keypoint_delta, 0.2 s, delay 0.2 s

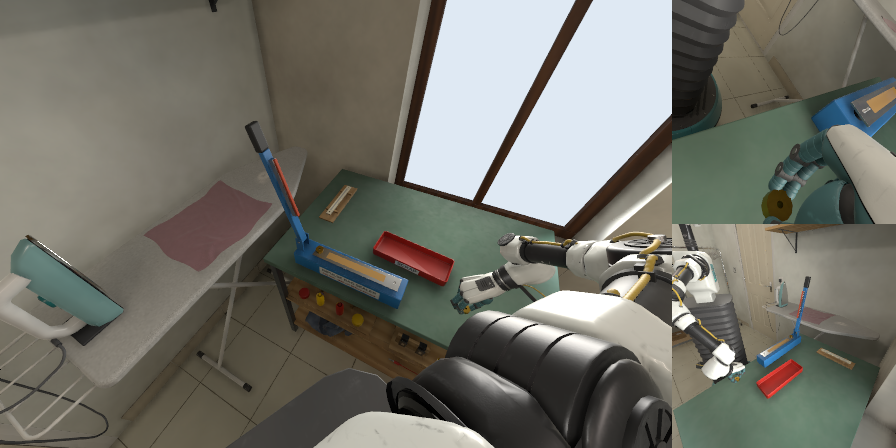R 391 732 341, 0 100 0, -100 0 -5, 20, tips 14 27 124, 23 61 125, 7 62 125, -10 43 56, -22 42 51. Base. Head -33 46. Camera 792, 0 72 69, 100 0 0

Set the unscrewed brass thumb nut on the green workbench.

R509545479485501499515501503t502512497i500497499m499491496r500500500l501499500 B500500500
